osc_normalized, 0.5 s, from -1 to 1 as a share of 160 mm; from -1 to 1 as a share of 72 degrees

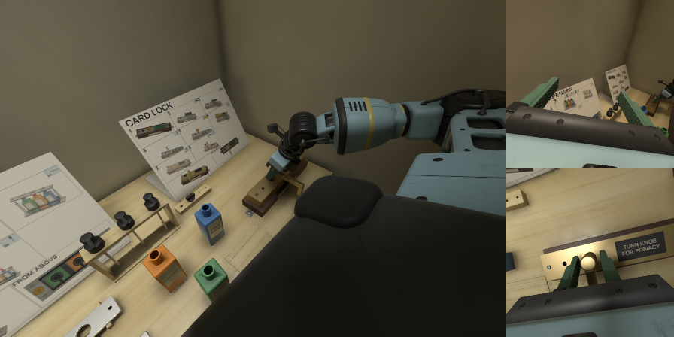R 432 -443 90, 35 2 -94, 7 -100 1, 36. L 474 284 421, 76 -65 -7, -65 -75 -14, 110. Base. Head -46 44. Camera 161 -59 557, 50 -52 -69, -72 -69 0

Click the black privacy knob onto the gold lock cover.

[0.000, 0.003, 0.055, 0.000, 0.000, 0.000, 0.34, 0.000, 0.000, 0.000, 0.000, 0.000, 0.000, -1.00, 0.000, 0.000, 0.000, 0.000, 0.000]
